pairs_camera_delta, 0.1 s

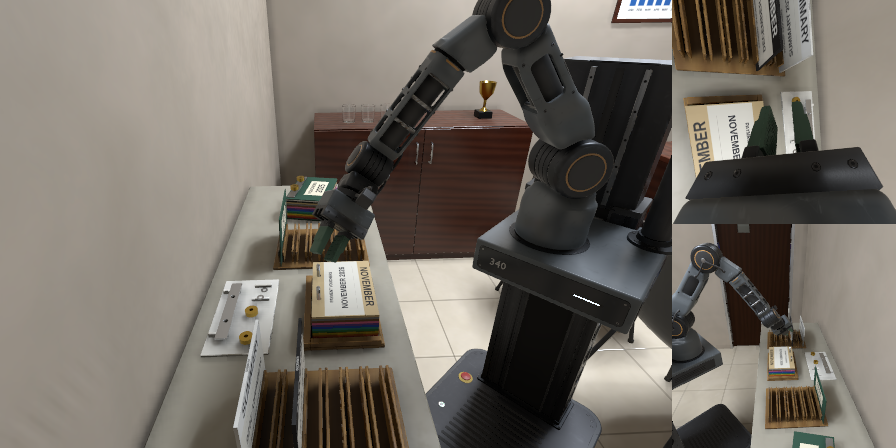R -20 50 709, -44 87 -22, -79 -49 -37, 22. Base. Camera 569, -1 -89 -46

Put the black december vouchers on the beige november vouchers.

position x=-12 y=+19 z=-37 rotation rx=+1.7 ry=+5.4 rz=-8.2 | base forward=+0 left=+0 turn_left=+0.0
